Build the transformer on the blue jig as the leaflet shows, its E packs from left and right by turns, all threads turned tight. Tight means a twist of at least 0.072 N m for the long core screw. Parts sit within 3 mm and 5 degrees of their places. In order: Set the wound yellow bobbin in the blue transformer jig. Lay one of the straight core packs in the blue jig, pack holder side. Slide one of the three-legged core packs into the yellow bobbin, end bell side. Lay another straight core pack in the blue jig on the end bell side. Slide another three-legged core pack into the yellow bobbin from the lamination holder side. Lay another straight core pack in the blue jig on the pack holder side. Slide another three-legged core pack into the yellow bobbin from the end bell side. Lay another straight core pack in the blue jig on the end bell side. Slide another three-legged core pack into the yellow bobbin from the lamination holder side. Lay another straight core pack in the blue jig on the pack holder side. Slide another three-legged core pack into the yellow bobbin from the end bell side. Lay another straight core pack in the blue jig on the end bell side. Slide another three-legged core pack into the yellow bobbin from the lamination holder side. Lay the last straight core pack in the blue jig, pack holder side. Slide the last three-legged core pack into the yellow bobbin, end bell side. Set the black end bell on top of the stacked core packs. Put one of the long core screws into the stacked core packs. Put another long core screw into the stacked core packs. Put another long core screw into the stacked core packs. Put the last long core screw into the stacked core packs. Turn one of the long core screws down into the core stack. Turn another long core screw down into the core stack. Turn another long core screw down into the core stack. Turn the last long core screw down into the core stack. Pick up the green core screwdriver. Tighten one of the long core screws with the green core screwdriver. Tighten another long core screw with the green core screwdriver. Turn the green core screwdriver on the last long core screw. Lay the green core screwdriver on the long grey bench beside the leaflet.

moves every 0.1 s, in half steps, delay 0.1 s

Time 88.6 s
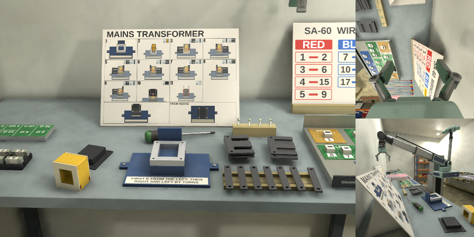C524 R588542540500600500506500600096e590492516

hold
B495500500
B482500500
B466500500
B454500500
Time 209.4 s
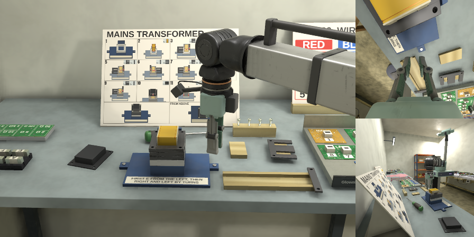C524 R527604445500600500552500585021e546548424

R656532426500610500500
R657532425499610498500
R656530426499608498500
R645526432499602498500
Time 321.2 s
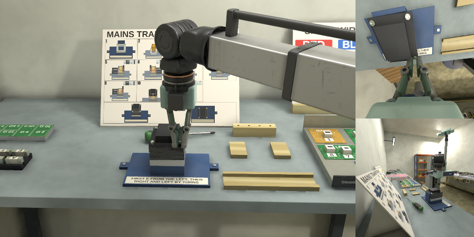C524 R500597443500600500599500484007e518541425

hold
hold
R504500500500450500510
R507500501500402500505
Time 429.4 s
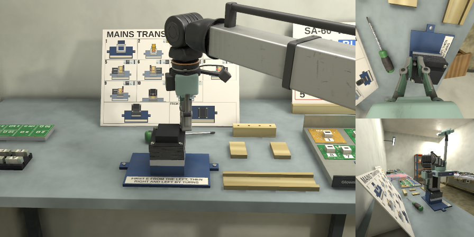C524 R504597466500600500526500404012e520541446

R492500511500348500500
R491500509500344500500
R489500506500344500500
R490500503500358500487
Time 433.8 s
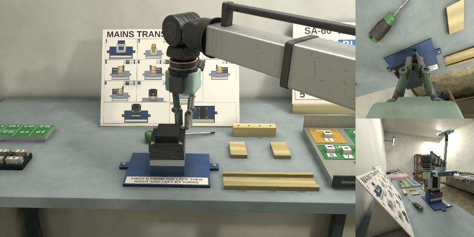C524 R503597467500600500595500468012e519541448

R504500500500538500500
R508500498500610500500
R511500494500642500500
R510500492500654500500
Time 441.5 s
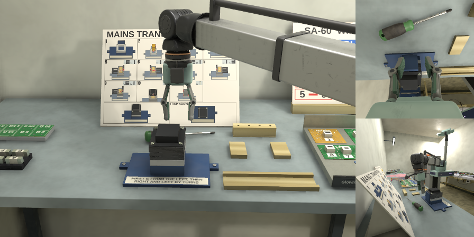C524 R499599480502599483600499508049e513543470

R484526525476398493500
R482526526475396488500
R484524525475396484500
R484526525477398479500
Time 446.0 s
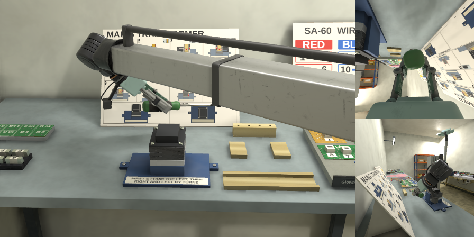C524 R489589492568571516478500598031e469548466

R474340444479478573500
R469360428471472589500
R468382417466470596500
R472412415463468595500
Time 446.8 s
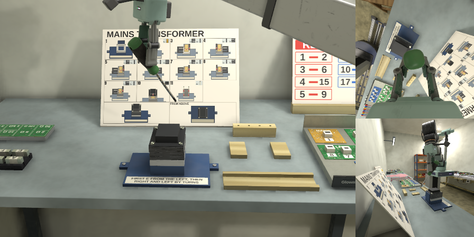C524 R482556469485599492449500586031e504506456

R508498411458466557500
R515508414462466546500
R518516421467468536500
R518520438477476524500
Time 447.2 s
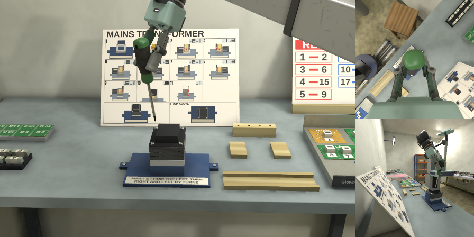C524 R483556454460585465433500575031e520512455

R514520456487482514500
R511514474
R505508488
hold
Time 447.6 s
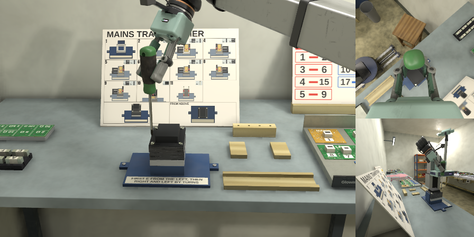C524 R486559447457578455426499568031e525519453

hold
hold
R499504498
R501510497
R501518497
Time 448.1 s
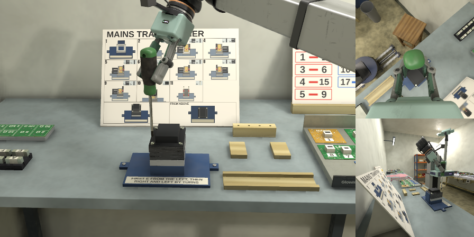C524 R486560447457578454426499568031e525519453

R500522500
R500520500
R500516500
R500512500500504500500
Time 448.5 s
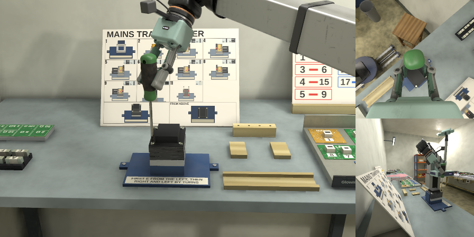C524 R486563447457578454426499568031e525523453

R500508500500508500500
R500504500500518500500
R502504499500526500500
R502504499500530500500
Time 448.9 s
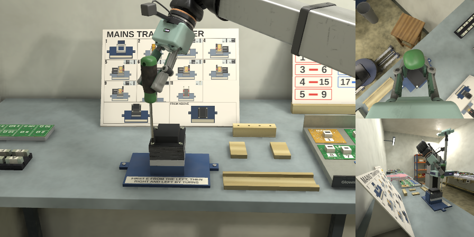C524 R486564447454578458432499573032e527523451

R502504499500536500500
R501504497500552500500
R501504497500570500500
R500504496500584500500
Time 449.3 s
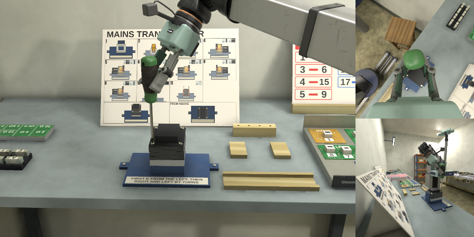C524 R486564447446578469449499586032e531523446

R500504496500590500500
R500504496500592500500
R501504497498594501500
R501504497498594501500
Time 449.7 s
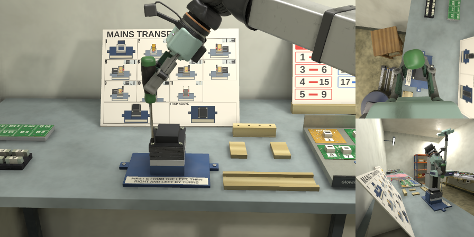C524 R486564446437578503503498600032e537524425

R501504497498590501500
R499504498498566501500
hold
hold
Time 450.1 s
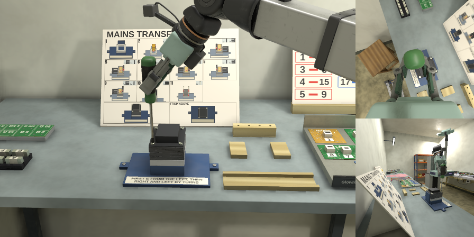C524 R486564445443578527540498591032e536524412

hold
hold
hold
R497504499500514500500
R497504499500524500500
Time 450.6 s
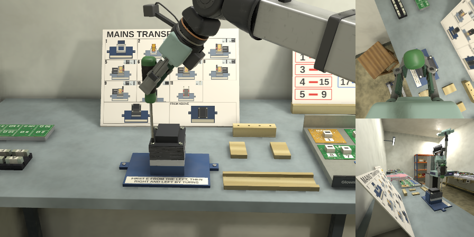C524 R486564445443578527542499591032e536524412

R499504498500532500500
R499504498498534501500
R500504500498526501500
hold
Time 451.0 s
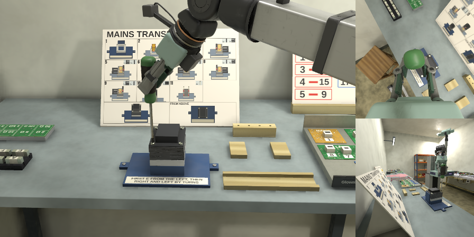C524 R486564445448578536556498583032e533524407

hold
hold
hold
R498504501497514499500
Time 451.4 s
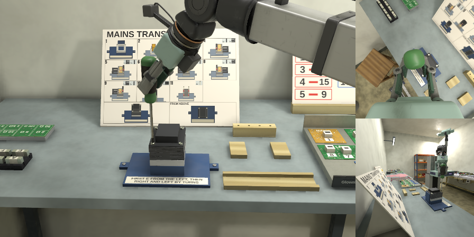C524 R486564445449577538558499581032e533524407

R498504501497524499500
R497504499498534501500
R497504499500534500500
R499504498500526500500
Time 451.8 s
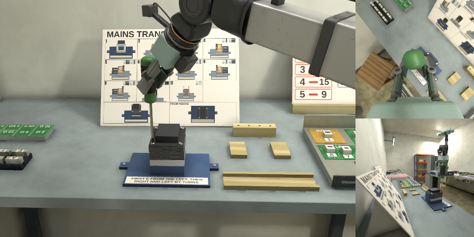C524 R486564445454578543567499574032e531524405

hold
R501504502
R499504503498506501500
hold
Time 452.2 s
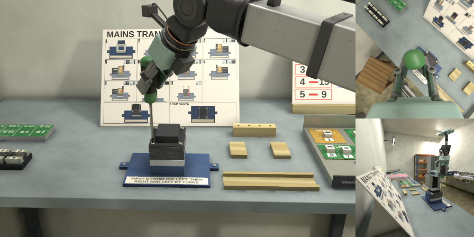C524 R486564445457578546572498569032e528524402

hold
hold
R500504500498514501500
R498504501498526501500
R498504501500534500500
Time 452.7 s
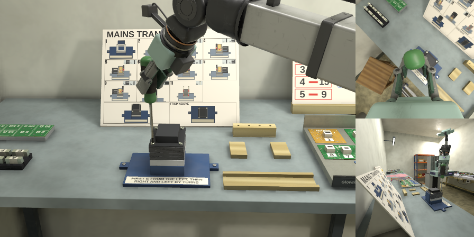C524 R486564445459578547574499567032e527524401

R497504499500534500500
R500504500500526500500
R500504500
R501504502498510501504
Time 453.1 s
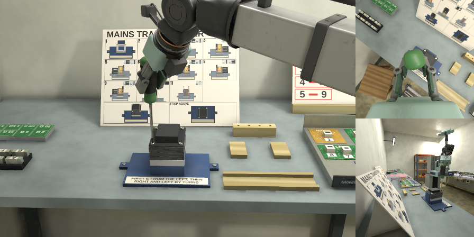C524 R485564444466578553583498556032e524524399

hold
hold
hold
hold
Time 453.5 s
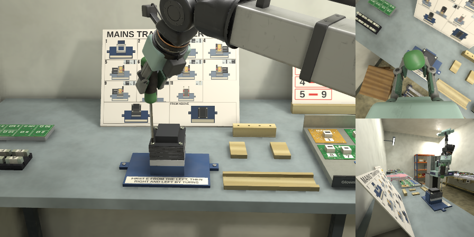C524 R485564445467578554584499554032e524524399

hold
R498500501
R498498501
R498490501
R500482500500502500500
R506468506501492502500
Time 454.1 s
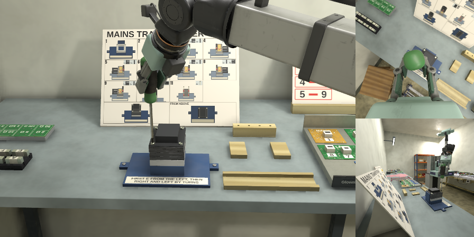C524 R485564445468578553585499553032e523524399

R511454512501476502500
R524448523500450500500
R529456536500428500500
R536466544500412500500
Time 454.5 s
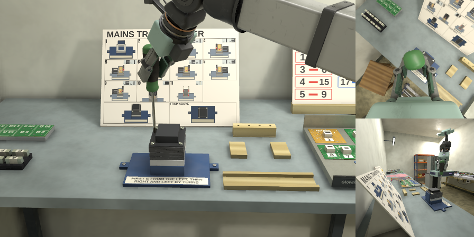C524 R487557447459578547574499567032e527519403

R539480547501406502500
R540492549501402502500
R540498549501400502500
R542502548501400502500
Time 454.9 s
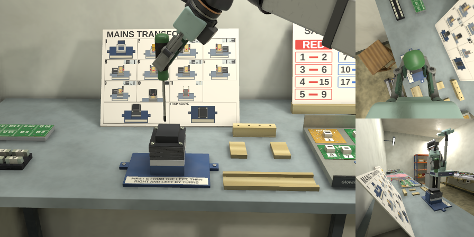C524 R494554456440578515524499597032e544515428

R542510548501402502500
R540524544500408500500
R536538540500420500500
R527540528500442500500
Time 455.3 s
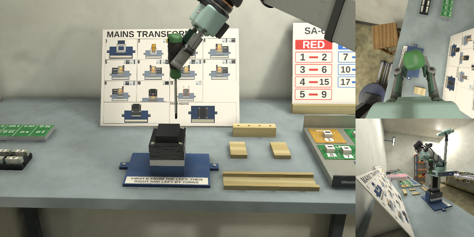C524 R500556463439578486477499597032e548516447

R516534516500466500500
R508520507500484500500
hold
hold
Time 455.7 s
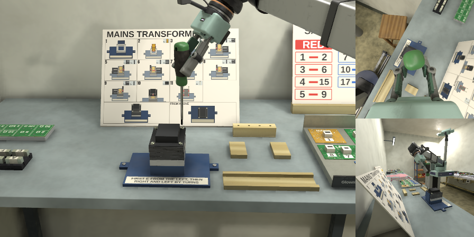C524 R503562465443578474458499591032e548521459

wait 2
R497504499
R497510499502500499500
R497512499
R500512500
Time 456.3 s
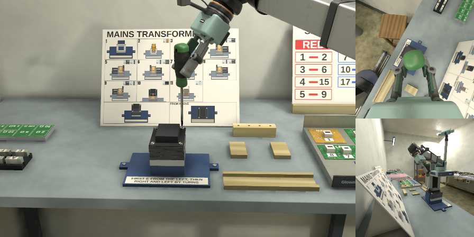C524 R503563466443578474457499590032e548522459

R500510500500504500500
R500508500500508500500
R500506500500518500500
R499504498500526500500
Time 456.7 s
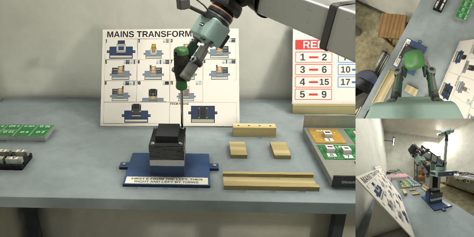C524 R503564465443578475460499591032e548523458

R499504498500530500500
R499504498500536500500
R499504498500552500500
R499504498500570500500
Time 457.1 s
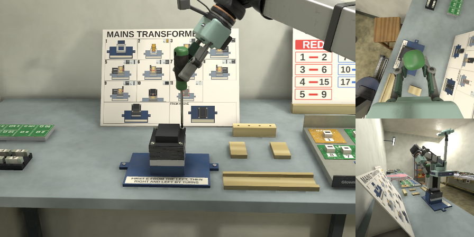C524 R503564465439578486476499597032e550523451

R499504498500584500500
R501504497500590500500
R499504498500592500500
R499504498500594500500
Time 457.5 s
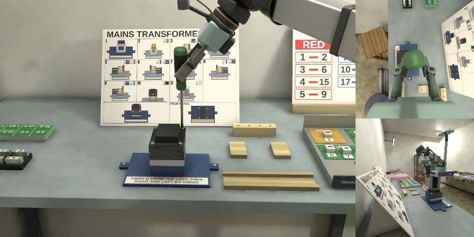C524 R503564465439578510515499599032e551524438

R499504498500594500500
R499504498498590501500
R499504498499564503500
hold
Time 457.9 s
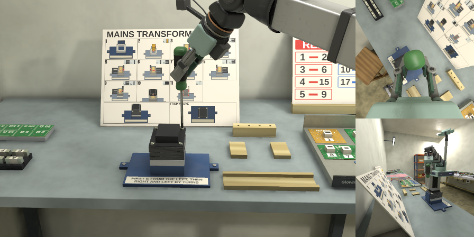C524 R503564464452578540562498578032e545524423

hold
R498504501498506501500
hold
hold
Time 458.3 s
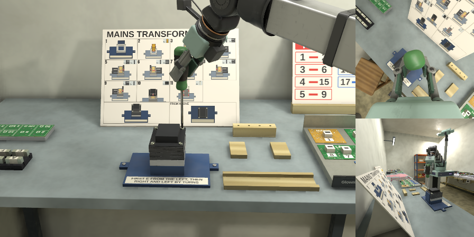C524 R503564464458578546573499568032e543524419

hold
R498504501498512501500
R498504501498522501500
R497504499498532501500
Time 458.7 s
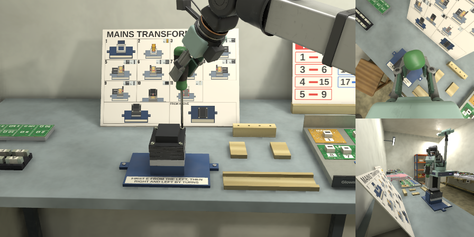C524 R503564464460578548575499566032e542524419

R497504499500532500500
R497504499500524500500
R498504501498514501500
hold
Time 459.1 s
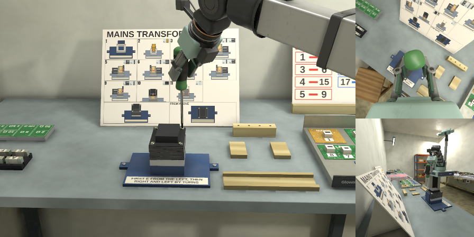C524 R502564464468578554585498553032e537524416

hold
hold
R498504501500512500500
R498504501500524500500
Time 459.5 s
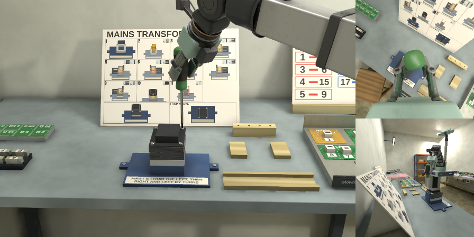C524 R502564464468578554585499552032e537524416

R497504499500532500500
R498504501499532503500
R500504500499524503500
hold
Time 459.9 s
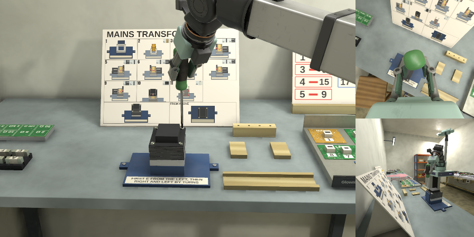C524 R502564464477578558592498539032e533524414

hold
hold
hold
R498504501498512501500
R498504501498524501500
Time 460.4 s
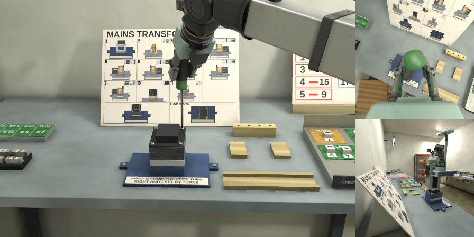C524 R502564464479578559594499535032e532524413

R498504501498532501500
R498504501498532501500
R498504501498524501500
hold
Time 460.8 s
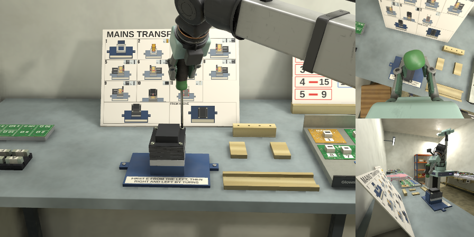C524 R502564464487578561597499523032e528524412

hold
hold
hold
R498504501500512500500
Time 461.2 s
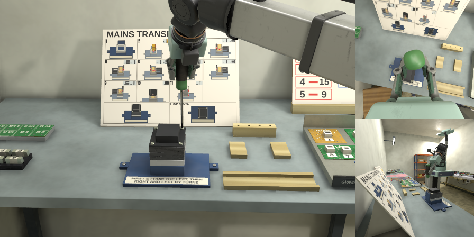C524 R502564464490578562599499517032e526524412

R498504501500524500500
R498504501500532500500
R498504501499532503500
R498504501499524503500
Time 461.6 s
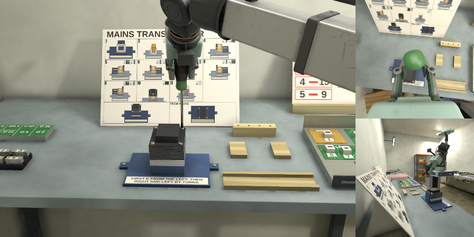C524 R502564464498578562600498506032e522524412

hold
hold
hold
hold
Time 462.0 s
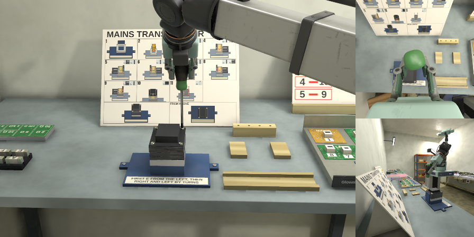C524 R502564464502578562600499498032e519524412

R498504501501514502500
R498504501501524502500
R498504501498532501500
R498504501499532503500
R498504501499524503500
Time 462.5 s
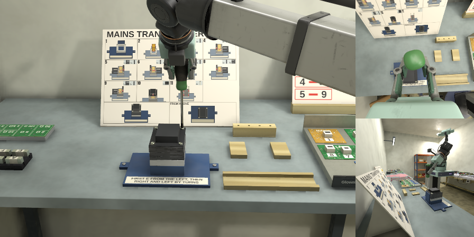C524 R502564464509578562599498487032e514524413

hold
hold
hold
hold
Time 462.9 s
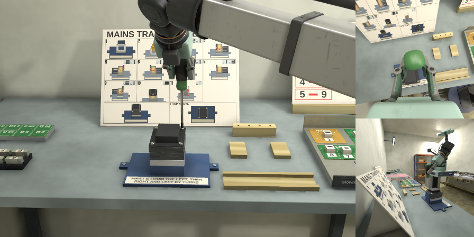C524 R502564464514578561598499479032e513524413

R498504501500514500500
R498504501500524500500
R496504502500532500500
R498504501501534502500
